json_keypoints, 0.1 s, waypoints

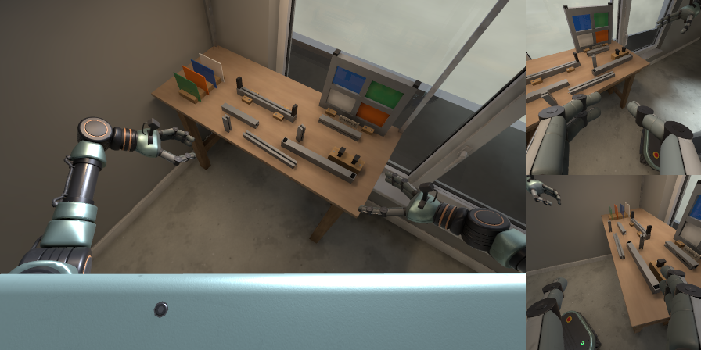R 405 -332 1050, 59 65 -48, 71 -70 -7, 126, tips 0 -75 146, 12 74 147, -12 74 147. L 540 222 1083, 24 -80 -55, -96 -28 0, 37, tips 0 29 145, 12 -25 146, -12 -25 146. Base. Head 0 61. Camera 118 -1 1674, 48 0 -87, 0 -100 0
{"right": {"points": [333.2, -409.7, 1107.8, 352.7, -280.8, 1055.3, 456.4, -383.4, 1045.6], "thumb": [0.0, -74.9, 145.6], "index": [11.5, 73.6, 146.7], "middle": [-11.5, 73.6, 146.7]}, "left": {"points": [511.4, 317.7, 1149.3, 512.5, 213.7, 1083.1, 566.9, 229.7, 1083.0], "thumb": [0.0, 28.6, 144.9], "index": [11.5, -25.2, 146.3], "middle": [-11.5, -25.2, 146.2]}, "base": [0.0, 0.0, 0.000], "head": [-0.001, 1.063]}

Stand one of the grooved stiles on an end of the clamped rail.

{"right": {"points": [333.5, -409.6, 1107.7, 353.2, -280.8, 1055.1, 456.8, -383.3, 1045.6]}, "left": {"points": [511.6, 317.7, 1149.3, 510.3, 212.9, 1083.0, 569.5, 230.5, 1083.0], "thumb": [0.0, 30.1, 145.2], "index": [11.5, -28.6, 146.2], "middle": [-11.5, -28.6, 146.2]}, "base": [3.8, 2.8, -0.014], "head": [-0.010, 1.059]}
